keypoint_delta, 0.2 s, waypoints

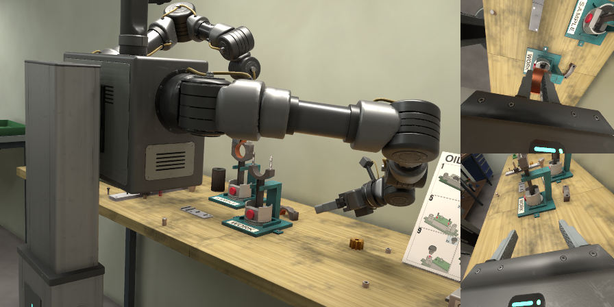R 289 363 1294, -63 45 63, 71 0 71, 84. L 41 225 1476, 0 100 0, 71 0 71, 20. Base. Camera 1343, 1 18 98, 100 -6 0

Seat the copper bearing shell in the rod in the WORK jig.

R499500500501501501501500501 L547501488497499496505499502 B500500500
